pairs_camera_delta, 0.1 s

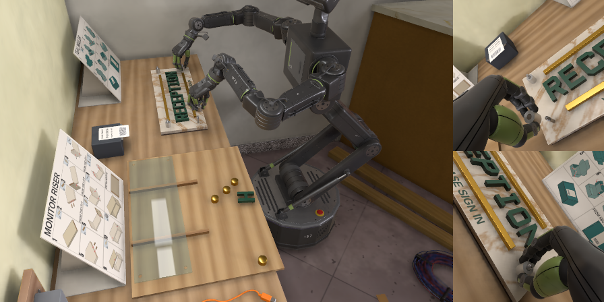R -227 -436 1964, -3 77 64, -75 40 -52, 13, tips 14 32 124, 23 59 126, 6 61 125, -10 43 56, -22 42 51. L -113 -183 1567, -1 76 65, 98 -13 17, 11, tips 15 -33 124, 24 -59 125, 6 -59 125, -10 -43 55, -22 -42 50. Base. Camera 984, 1 -76 -65

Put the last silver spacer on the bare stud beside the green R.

R: position x=+1 y=+0 z=+0 grip=+5 thumb thumb_x=+0 thumb_y=-3 thumb_z=+0 index index_x=+0 index_y=+4 index_z=+0 middle middle_x=+0 middle_y=+3 middle_z=+0 ring ring_x=+0 ring_y=+0 ring_z=+0 little little_x=+0 little_y=+0 little_z=+0 | L: position x=+0 y=+0 z=+0 grip=-11 thumb thumb_x=+2 thumb_y=-17 thumb_z=-5 index index_x=-2 index_y=+9 index_z=-4 middle middle_x=+0 middle_y=+8 middle_z=-4 ring ring_x=+0 ring_y=+0 ring_z=+0 little little_x=+1 little_y=+0 little_z=+0
